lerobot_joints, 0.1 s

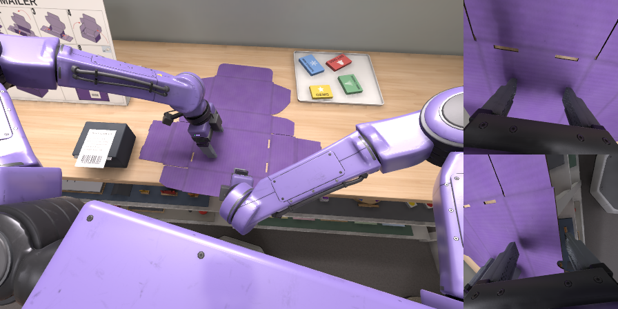R joints 98 2 61 127 -107 -85 64, 304 63 866, 45 19 -87, -88 -9 -47, 82. L joints 114 52 45 120 -68 -55 -12, 422 164 878, 3 -26 -97, 100 10 0, 81. Torso joints 766. Base. Head 17 63. Camera 109 18 1462, 44 13 -89, 29 -96 0
{"right_j1.pos": 98.1, "right_j2.pos": 2.3, "right_j3.pos": 60.9, "right_j4.pos": 127.3, "right_j5.pos": -106.6, "right_j6.pos": -85.3, "right_j7.pos": 64.3, "right_grip.pos": 87, "left_j1.pos": 113.8, "left_j2.pos": 52.4, "left_j3.pos": 45.4, "left_j4.pos": 120.4, "left_j5.pos": -67.7, "left_j6.pos": -55.5, "left_j7.pos": -11.7, "left_grip.pos": 86, "t1.pos": 765.9, "forward.pos": 0.0, "left.pos": 0.0, "turn_left.pos": 0.0, "pan.pos": 16.6, "tilt.pos": 63.1}

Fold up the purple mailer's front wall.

{"right_j1.pos": 98.2, "right_j2.pos": 2.7, "right_j3.pos": 61.0, "right_j4.pos": 127.2, "right_j5.pos": -106.6, "right_j6.pos": -84.9, "right_j7.pos": 63.7, "right_grip.pos": 87, "left_j1.pos": 112.9, "left_j2.pos": 52.2, "left_j3.pos": 45.1, "left_j4.pos": 120.3, "left_j5.pos": -69.2, "left_j6.pos": -54.3, "left_j7.pos": -11.6, "left_grip.pos": 87, "t1.pos": 765.3, "forward.pos": -0.2, "left.pos": 0.0, "turn_left.pos": 0.0, "pan.pos": 16.6, "tilt.pos": 63.1}
